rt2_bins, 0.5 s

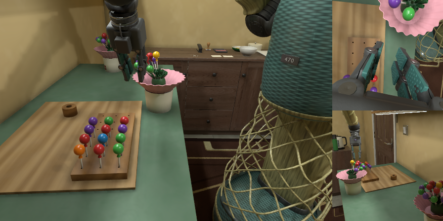R 695 -153 199, -25 -30 -92, -76 65 -1, 29. Camera 917 392 380, -46 -76 -46, -86 51 2

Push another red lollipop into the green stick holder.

0 159 156 110 170 84 156 190
